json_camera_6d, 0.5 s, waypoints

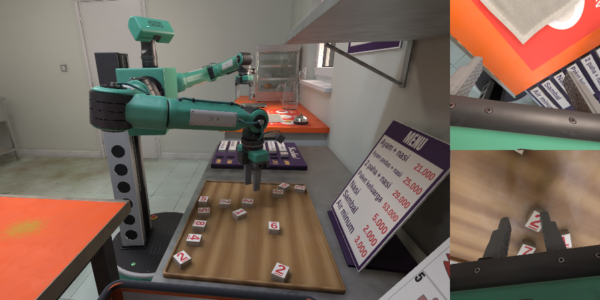R 86 107 791, 2 95 32, 44 28 -86, 40. L 111 -314 1466, 1 95 31, 58 25 -78, 110. Base. Camera 424, -2 -95 -32
{"right": {"position": [0.086, 0.107, 0.791], "rotation": [0.900, -0.160, 0.407, 0.436, 0.280, -0.855], "gripper": 0.040}, "left": {"position": [0.111, -0.314, 1.466], "rotation": [0.815, -0.191, 0.547, 0.580, 0.247, -0.777], "gripper": 0.110}, "base": [0.000, 0.000, 0.000]}

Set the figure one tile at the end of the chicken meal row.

{"right": {"position": [0.043, 0.146, 0.711], "rotation": [0.836, -0.187, 0.516, 0.549, 0.259, -0.795], "gripper": 0.040}, "left": {"position": [0.111, -0.313, 1.466], "rotation": [0.815, -0.191, 0.548, 0.580, 0.247, -0.776], "gripper": 0.110}, "base": [0.000, 0.000, 0.000]}
